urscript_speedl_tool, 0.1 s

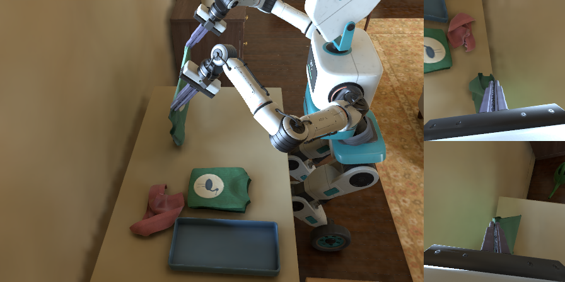R -128 748 1298, -65 76 5, 76 65 -6, 4. L -158 746 899, -65 76 4, -76 -65 5, 3. Base. Camera 1790, -3 72 70, 100 5 0

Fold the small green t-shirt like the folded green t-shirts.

speedl(in_tool([0.002, 0.122, -0.035, -0.14, -0.02, 0.02]), a=5) # right
rq_move(253) # right
speedl(in_tool([0.002, -0.124, -0.037, 0.14, 0.02, 0.01]), a=5) # left
rq_move(255) # left
set_base([0.000, 0.000, 0.00])
